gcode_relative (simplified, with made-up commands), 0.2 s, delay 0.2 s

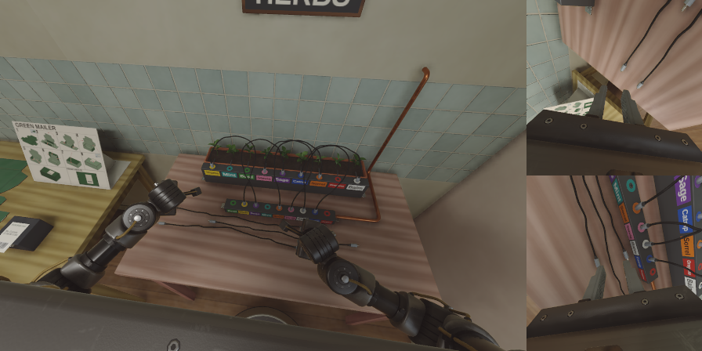R 421 -88 120, 46 7 -89, 88 -15 44, 32. L 481 400 163, 40 45 -80, -86 -12 -50, 26. Base. Camera 125 9 802, 62 8 -78, 12 -99 0

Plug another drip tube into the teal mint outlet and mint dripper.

T1 G91 G1 X-2.2 Y0.1 Z-21.3 A-9.0 B6.1 C2.1 S32.5
T2 G91 G1 X-9.3 Y21.4 Z-35.5 A0.4 B10.6 C-1.5 S26.5
